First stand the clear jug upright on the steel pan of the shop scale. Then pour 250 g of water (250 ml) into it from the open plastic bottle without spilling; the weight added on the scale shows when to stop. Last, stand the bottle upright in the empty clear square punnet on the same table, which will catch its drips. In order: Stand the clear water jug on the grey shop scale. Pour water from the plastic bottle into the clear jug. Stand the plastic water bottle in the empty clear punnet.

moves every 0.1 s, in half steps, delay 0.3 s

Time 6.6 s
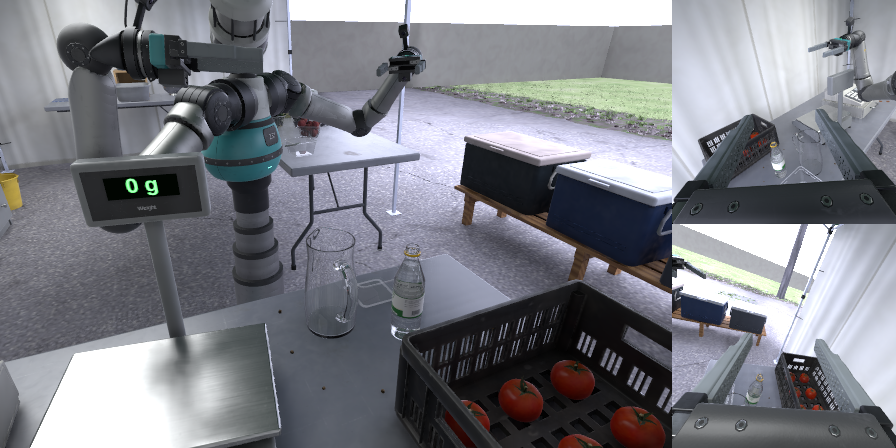C525 R472506409599506516517475405080e402568413 L536517500471507404405507529080e520563586

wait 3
Re502500504 Le496498502
L500502500
R500502500e501500508 Le494496502
Re499500509 Le493494503
Re500498511 Le493492503
Re503500512 Le491492504
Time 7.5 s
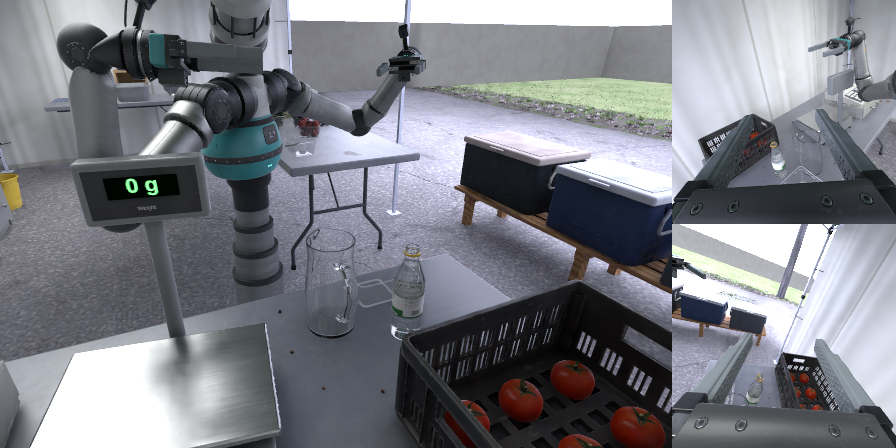C525 R472506409599506516517475405080e402567414 L536517500471507404405507529080e519563587

Re503498512 Le491490504
Re502498514 Le489490505
Re501496517 Le489488505
Re501496519 Le486486504
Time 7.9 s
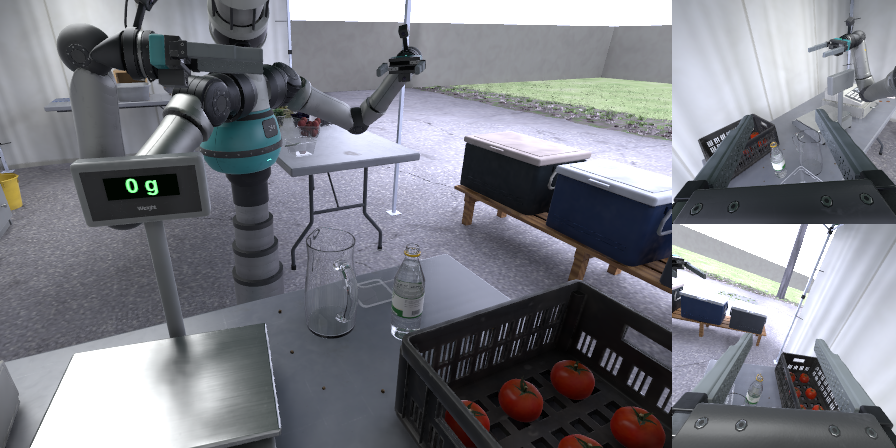C525 R472506409599506516517475405080e403567416 L536517500471507404405507529080e517561587

Re505494522 Le484486504
Re503494523 L500502500e484484504
Re504492524 Le484482504
Re504490526 Le484480502
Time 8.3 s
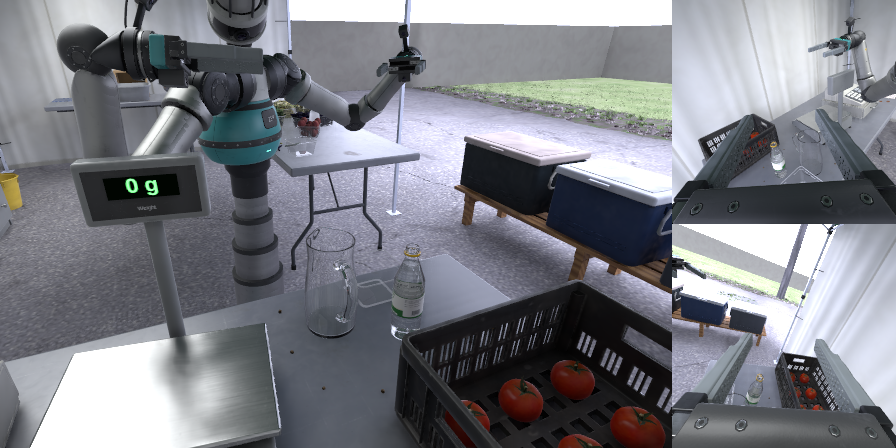C525 R472506409599506516517475405080e403566419 L536517501471507404405507529080e515559588

Re503488529 Le482478503
Re504488531 L502502499e482478503
Re504486531 Le482478503
Re504484531 Le482478503
